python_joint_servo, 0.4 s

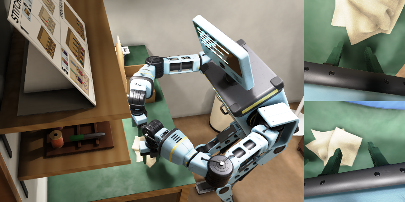R joints 121 13 -78 76 86 -100 55, 580 -46 86, 0 2 -100, 12 -99 -2, 60. L joints 121 27 -86 88 89 -93 -35, 563 118 47, -1 -1 -100, -99 11 1, 48. Torso joints 314. Base. Camera 904 947 1255, -27 -68 -68, -94 32 5
right.servo_j([2.114, 0.236, -1.366, 1.321, 1.499, -1.737, 0.957])
right.gripper.move(0.060)
left.servo_j([2.119, 0.467, -1.505, 1.538, 1.553, -1.616, -0.612])
left.gripper.move(0.048)
torso.move(0.314)
base.move(0.000, 0.000, 0.000)

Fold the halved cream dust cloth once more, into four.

right.servo_j([2.111, 0.265, -1.364, 1.318, 1.498, -1.742, 0.905])
left.servo_j([2.117, 0.468, -1.536, 1.543, 1.540, -1.577, -0.611])
torso.move(0.311)
